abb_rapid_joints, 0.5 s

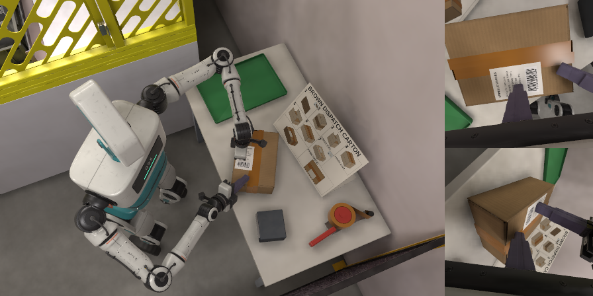R joints 61 20 -93 98 -148 20 -75, 452 179 119, 30 85 -44, -13 49 86, 0. L joints 87 61 -97 117 83 -82 71, 397 268 118, 1 0 -100, 25 -97 0, 0. Torso joints 389. Base. Camera 565 -315 1664, -15 35 -92, 93 38 -1
T_ROB_R: MoveAbsJ [60.8,19.8,-93.0,97.6,-147.6,20.0,-75.4], vmax, fine, tool0;
T_ROB_R: g_MoveTo 0.0;
T_ROB_L: MoveAbsJ [86.7,61.4,-97.3,117.3,83.5,-81.6,70.9], vmax, fine, tool0;
T_ROB_L: g_MoveTo 0.0;
Set_torso [389.2];
Set_base [0.0,0.0,0.0];

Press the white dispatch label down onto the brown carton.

T_ROB_R: MoveAbsJ [60.9,19.3,-93.5,97.0,-147.3,20.4,-75.4], vmax, fine, tool0;
T_ROB_R: g_MoveTo 0.4;
T_ROB_L: MoveAbsJ [85.9,61.2,-97.5,116.5,83.2,-81.1,70.3], vmax, fine, tool0;
T_ROB_L: g_MoveTo 43.2;
Set_base [0.1,-0.1,0.0];
